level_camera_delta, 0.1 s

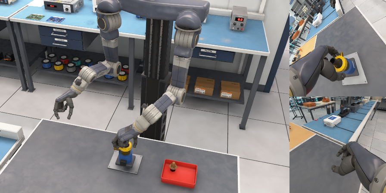R -362 977 1132, 2 82 -57, -100 0 -3, 22, tips 15 21 124, 16 72 125, 6 43 74, -10 40 66, -21 39 60. L -51 1045 1017, 1 100 0, 100 -1 3, 64, tips 15 -7 124, 24 -86 125, 7 -86 125, -10 -40 66, -21 -39 59. Base. Camera 1167, 2 60 80, 100 -4 0

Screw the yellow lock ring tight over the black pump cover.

R500500500500500500501t500500500i500499500m500500500r500500499l500500500 L499501500500448500499t500500500i500500500m500500500r500500500l500500500 B500500500
